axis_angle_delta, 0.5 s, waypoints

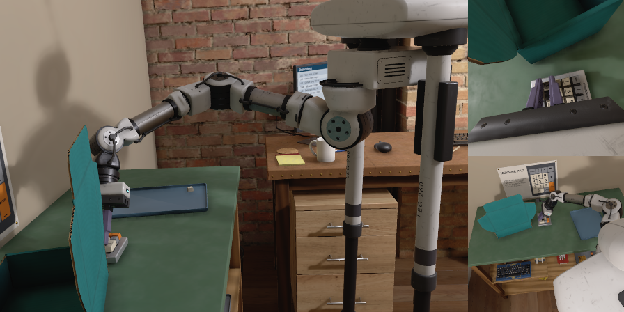R 850 12 50, 19 54 -82, 94 -35 0, 13. Base. Camera 832 965 475, -29 -92 -27, -95 31 -5

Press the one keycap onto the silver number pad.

position: 0.0 0.0 0.3; rotation: 0.37 0.50 0.78 0.7; gripper: 2.8
base: -0.1 0.0 0.0
